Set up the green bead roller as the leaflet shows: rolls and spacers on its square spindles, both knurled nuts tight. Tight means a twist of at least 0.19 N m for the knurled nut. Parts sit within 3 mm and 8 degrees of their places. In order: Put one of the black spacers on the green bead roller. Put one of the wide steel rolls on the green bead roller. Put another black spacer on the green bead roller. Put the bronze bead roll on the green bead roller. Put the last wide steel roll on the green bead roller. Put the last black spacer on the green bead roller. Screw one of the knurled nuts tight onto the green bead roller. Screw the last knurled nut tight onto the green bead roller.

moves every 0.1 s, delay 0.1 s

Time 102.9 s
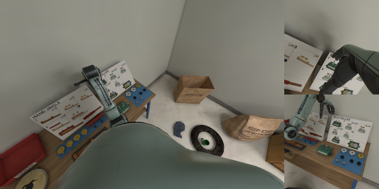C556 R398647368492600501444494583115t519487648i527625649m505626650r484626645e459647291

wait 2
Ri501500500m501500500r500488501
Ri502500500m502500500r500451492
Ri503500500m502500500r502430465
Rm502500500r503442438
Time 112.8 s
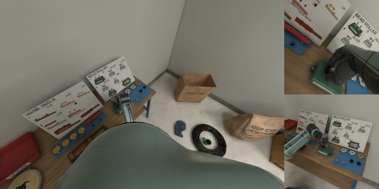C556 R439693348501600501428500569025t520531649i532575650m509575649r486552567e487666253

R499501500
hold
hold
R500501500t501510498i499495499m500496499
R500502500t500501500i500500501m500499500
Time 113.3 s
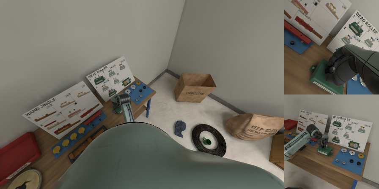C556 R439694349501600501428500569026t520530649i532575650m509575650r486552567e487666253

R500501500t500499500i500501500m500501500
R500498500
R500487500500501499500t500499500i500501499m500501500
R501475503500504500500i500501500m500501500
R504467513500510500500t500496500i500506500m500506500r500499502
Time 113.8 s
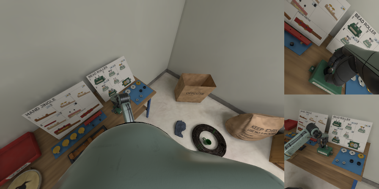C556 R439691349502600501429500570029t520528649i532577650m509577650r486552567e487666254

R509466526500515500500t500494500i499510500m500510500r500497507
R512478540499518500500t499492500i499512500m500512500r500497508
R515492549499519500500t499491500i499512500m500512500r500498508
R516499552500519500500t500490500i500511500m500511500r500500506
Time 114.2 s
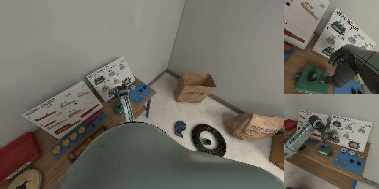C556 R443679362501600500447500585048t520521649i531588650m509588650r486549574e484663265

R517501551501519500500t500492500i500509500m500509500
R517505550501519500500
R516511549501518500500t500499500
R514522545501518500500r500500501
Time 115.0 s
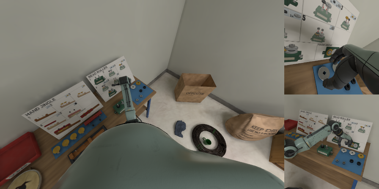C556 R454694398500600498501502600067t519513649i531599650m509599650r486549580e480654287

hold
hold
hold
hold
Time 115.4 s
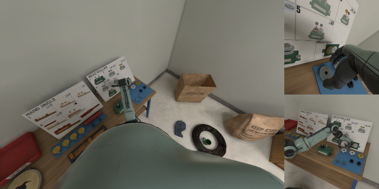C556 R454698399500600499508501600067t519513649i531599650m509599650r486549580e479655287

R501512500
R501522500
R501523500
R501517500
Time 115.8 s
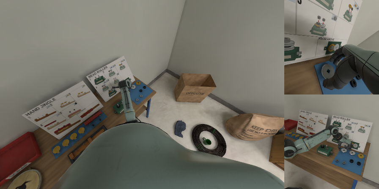C556 R455704399500600499508501600067t519513649i531599650m509599650r486549580e479655286

R501510500
hold
Rm499501500
hold
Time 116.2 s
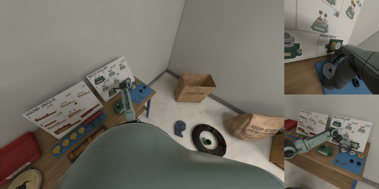C556 R455707399500600500507500600067t519513649i531599650m508599649r486549580e479655286

Rt500501499i500498500m500499500
R500503499t500504500i500495500m500496501
Rt500505500
Rt500505500i500495500m500495500
Rt500504500i500495500m500495500
Rt500504500i500495500m500495500
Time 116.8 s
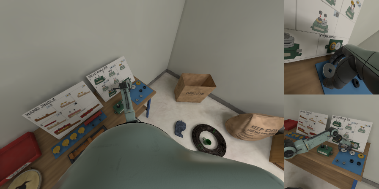C556 R455707399500600500507500600060t520516649i531594650m508596650r486549580e479655286

Rt500504500i500495500m500495500
Rt500505500i500495500m500495500
Ri499500500m500495500
R500504499t500501500i500499500m500499500
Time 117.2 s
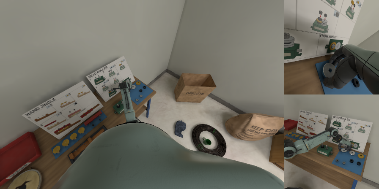C556 R455707399500600500508500600053t519517649i531590650m508590650r486549580e479655286

Rt500508499i500496499m500497499r500500499
Rt501515498i500492499m500494498r500500496
Rt501521496i499490498m500491497
Rt501520497r500500496
Rt502520497i499489498m500490498r500500497
Rr500500497
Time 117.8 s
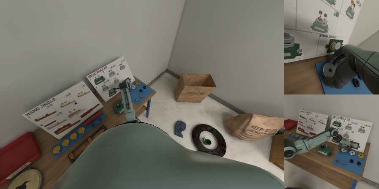C556 R455707399500600500508500600050t519519648i531589650m508589649r486549576e479655286

Rr500501497
R500502499
R500493498r500501497
R499483497500499500500
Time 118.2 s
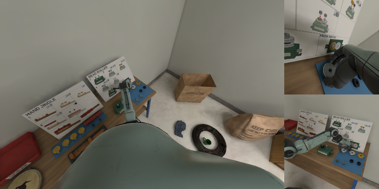C556 R455707399500600500508500600050t519519649i531588650m508589650r486550572e479655286

R498472494500492500500r500501497
R498467488500485500500
R498468482500482500500
R496471478500481500500
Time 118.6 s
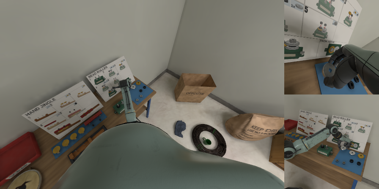C556 R454697396500600500496500600050t520519649i531588650m508589650r486551568e481656284

R495474474500481500500
R494477470499481500500
R494480468499481500500
R494482467499481500500
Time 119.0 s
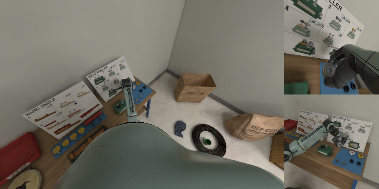C556 R452686385500600501468499595050t520519649i531588650m508589650r486551568e483659278

R494485466499481500500
R493488466499481500500
R493493465499481500500
R494498467499482500500
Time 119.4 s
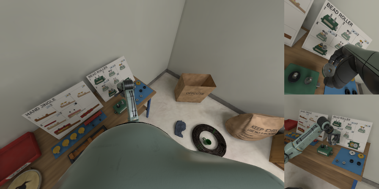C556 R449679370500600501443499582050t520519649i531588650m508589650r486551568e485661272

R495503472498483500500
R496505479498486500500
R498504488499492501500
hold
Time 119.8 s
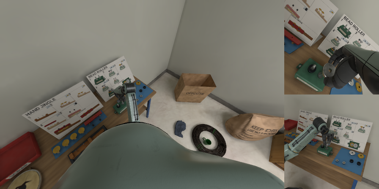C556 R447680358501600500425500566050t520519649i531588650m508589650r486551568e487663267

hold
hold
R500504500500500499500
R500509500500500498500
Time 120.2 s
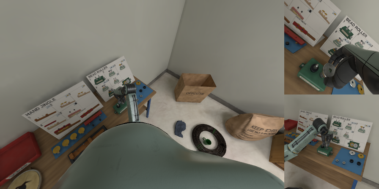C556 R447681357500600500423500564050t520519649i531588650m508589650r486551568e487663266

R500512499
R500513499
R500514500
R500515500501500500500
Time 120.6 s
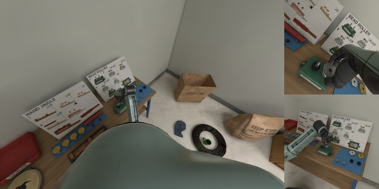C556 R447686357502600500423501564050t520519649i531588650m508589650r486551568e487664264

R500514500
R500513499
R500511499
R500508500
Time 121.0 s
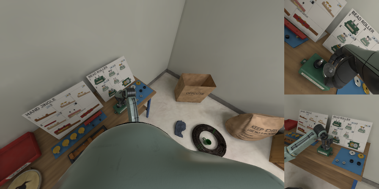C556 R447692357502600501423501564050t520519649i531588650m508589650r486551568e488664262

hold
R500500500
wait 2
R500501500t501511499i499495499m500495499
R500502500t500499500i500499500m500499500
R500501500i500501500m500501500
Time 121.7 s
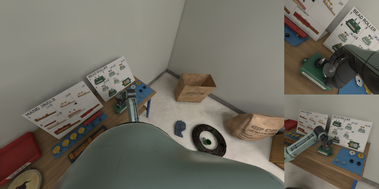C556 R447694357501600501423500564051t520518649i531588650m508589650r486551568e488664261

R500498500
R500488500500501500500t500500499i500501500m500501500
R502476502500503500500t500499500i500501500m500501500
R509467509500508500500t500496500i500506500m500506500r500499502
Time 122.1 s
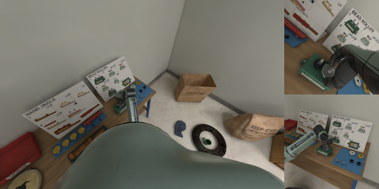C556 R447691357502600501424500565053t520517648i531590650m508590650r486551568e488664261

R518466518499513500500t500494500i500509500m500509500r500499506
R527477528499515500500t500496500r500498508
R533491535500516500500t500499500i499504500r500499507
R536498537500516500500r500499505
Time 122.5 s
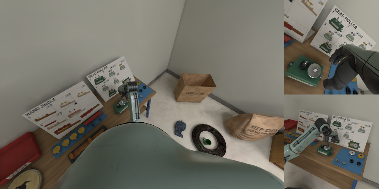C556 R456679367501600500438501578067t519512648i531598650m508599650r486549575e488662269

R536500538500516500500
R536501538500516500500r500500502
R537503538501516500500
R536507537501516500500
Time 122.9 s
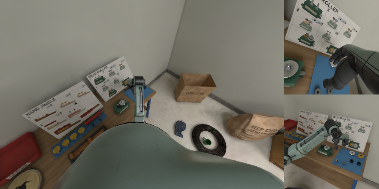C556 R472679383500600499459501591067t519513648i530599650m508599650r486548579e490659279

R534513536501516499500
R531522533501516499500
R526531527501516499500
R517536517501516499500
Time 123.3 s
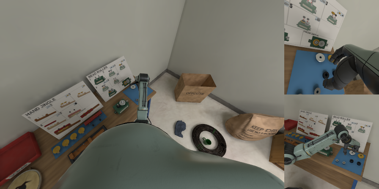C556 R486687398500600498482501598067t519513648i530599650m508599650r486549580e493655288

R509534509501515500500
R503522503501509500500
hold
hold
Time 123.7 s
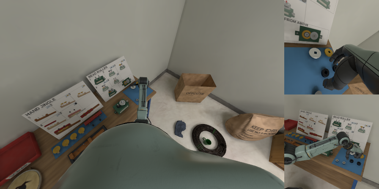C556 R490698402499600499499501600067t519513648i530599650m508599650r486549580e493655288

R499501500
R499502500t500502500i500498500m500498500
R500504500t500506500i500495500m500495500
R500507499t500509500i500492500m500491500
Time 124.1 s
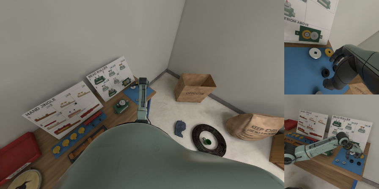C556 R490698402500600499499501600065t520514648i530598650m508598650r486549580e493655288

R500509500500501500500t500510500i500495500m500495500
R500509500t500503500i500495500m500495500
R500508500t500502500i500495500m500496500
R501509500t500499500i500499500m500499500
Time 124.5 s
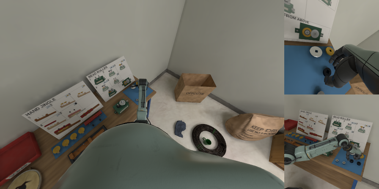C556 R490702402500600499500501600049t520522648i530590650m508590650r486549580e493655287

R501509500t500507499i500497500m500496499r500500498
R500508500t500501500i500499500m500499500r501500500
R500509500t500503500i500498500m500497500
R500508500t500499500i501500500m500501500r500500501
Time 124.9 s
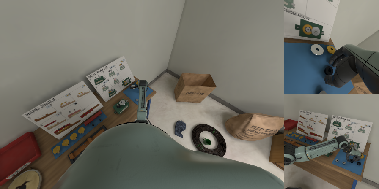C556 R490706402500600499500501600042t520525648i530587650m508587650r487549579e493655287

R500505499t500499500
Ri500501500
R499503499500500499500
Rt500499501
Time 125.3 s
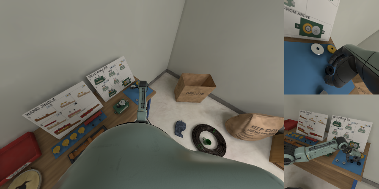C556 R490707402500600500500500600043t520525648i531587650m508588649r487549579e493656287

Rt500499501
Rt500500501i500500501m500499501
Rt500504500i500496500m500496500
Rt500505500i500495500m500495500
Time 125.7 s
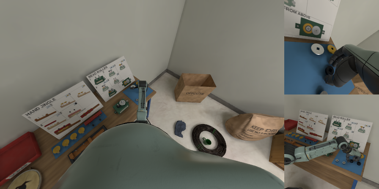C556 R490707402500600500500500600042t519526649i531587650m508587650r486549579e493656287

Rt500506500i500494500m500495500
Ri500495500m500495500
Rt501506500i500495500m500495500
Rt501507500i500494500m500495500
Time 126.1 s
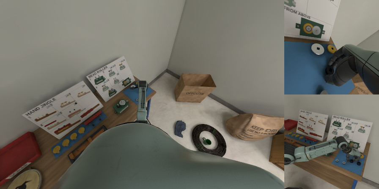C556 R490707402500600499500501600034t519527649i531580650m508581650r486549579e493656287

Rt501508499i500495500m500495500
Rt500509499i500494500m500495500
Rt500506499i500499500m500499500
Rt501512497i499497498m500497498r500500499
Rt502518496i499495498m499495497r500500496
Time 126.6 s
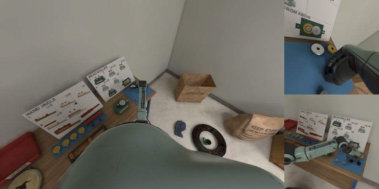C556 R490707402500600499500501600028t519529650i531575651m508576650r486549579e493655287

Rt502522495i499492498m499492497
Rt502520495i499492498r500500496
Rt502520495r500500497
Rm500492497r500500497
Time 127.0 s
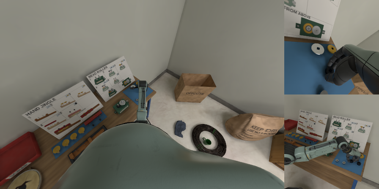C556 R490707402500600499500501600025t519531649i531575650m508576650r487549575e493656287

Rr500501497
R500502500
R500495500r500501497
R498485498500499500500
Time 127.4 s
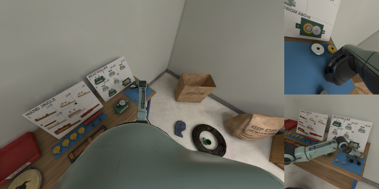C556 R490707402500600499500501600025t519531649i531575650m508576650r486550571e493656287

R493471493501494500500t501519495i499491497r500501497
R487464486500489500500
R479467478500485500500
R472474472500484500500
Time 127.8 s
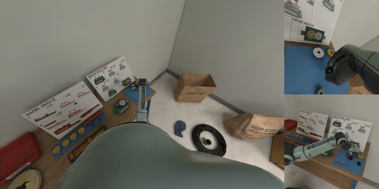C556 R487696399501600500491500600025t519531649i531575650m508576650r486551568e492656285

R468480468499484501500
R467482466499483501500
R467483465499483500500
R466484465499484500500
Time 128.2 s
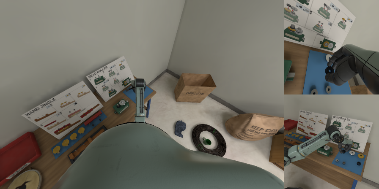C556 R474686385501600501467499595025t519531649i531575650m508576650r486551568e491660277

R466485466499484500500
R466488465498483501500
R466492465498483501500
R467496466499484500500
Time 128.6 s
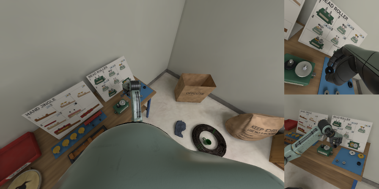C556 R460680370501600501445500584025t519531649i531575650m508576650r486551568e488662271

R472501472499486500500
R480506479499488501500
R489505489499492501500
hold
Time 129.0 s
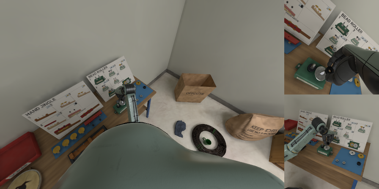C556 R448680358501600501429500571025t519531649i531575650m508576650r486551568e487663266

hold
hold
R499504499501498501500
R499509498502497500500
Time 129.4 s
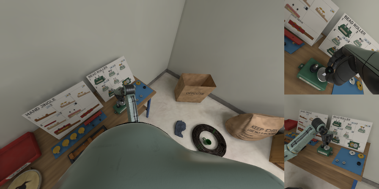C556 R447681357501600500427501569025t519531649i531575650m508576650r486551568e487663265

R499513499501498500500
R499514500
R500515500
R500514500
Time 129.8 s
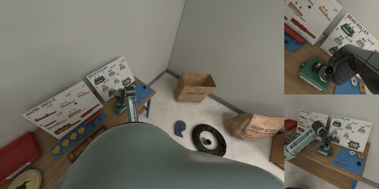C556 R447686357500600501425499566025t519531649i531575650m508576650r486551568e487664263

R500512500
R500509500
R500505500501500500500
hold
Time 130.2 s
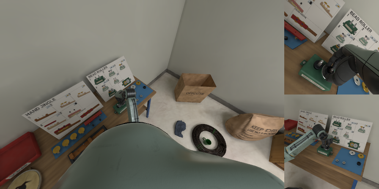C556 R447691357500600501425499566025t519531649i531574650m508576650r486551568e488664261

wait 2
R499502500t501510498i499496499m500496498
Rt500501500i500500501m500499500
R500502500t500499500i500501500m500501500
R500500500
R500491500t500500499i500502500m500501500
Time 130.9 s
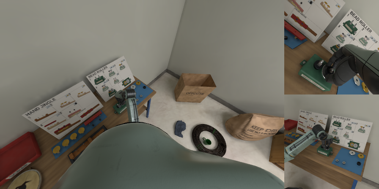C556 R447691357500600502425499566028t518529649i531575650m508577650r486551568e488665260

R500479500t500499500i500502500m500501500
R500470500t500496500i500505500m500505500r500500501
R500469500t501494500i500510500m500509500r500498506
R500481500i500509500m500508500r500499506
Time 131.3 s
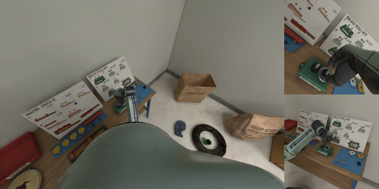C556 R447682357500600503425498566034t518526649i531579650m508581650r486551569e487664263

R500494500t501499500m500505500r500499507
Rr500499506
R500500500r500499505
Ri499501500
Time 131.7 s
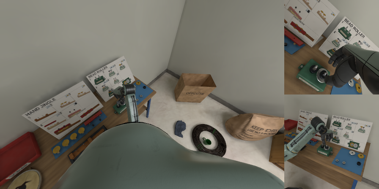C556 R447679357500600502425499566044t519524649i531587650m508587650r487548578e487663265

Rt500496501i499506502m500495497
Rt500485502i496518503m499480484
Rt500473501i495527501m499468464
Rt500470498i491527497m500473454
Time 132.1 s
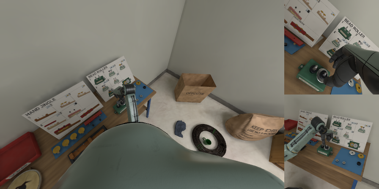C556 R447679357500600502425499566053t519514651i529601653m507572639r487548579e487663265

Rt500479496i493519495m501487463
Ri495509497
Rt500496499m500498492
Ri499501500m500500495
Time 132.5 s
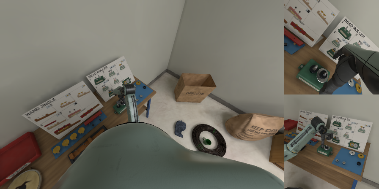C556 R447679357500600502425499566081t519488648i520625648m508552594r487548579e487663265

Rm500501496
R502500503499501500500t500507501i500498500
R509500517498506502500t500510501i500496501
R516500531498510505500t500512501i500494501
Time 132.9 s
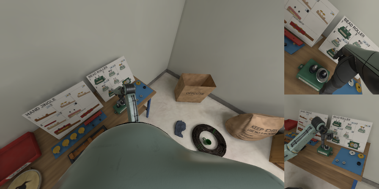C556 R447679358500600501426499568076t520491648i520621650m508553590r487548579e487663266

R520499540498512506500t500511500i500494500
R523500544498513505500t500511500i500494499
R524500545498513505500t500510500
R523500545498513505500t500509496
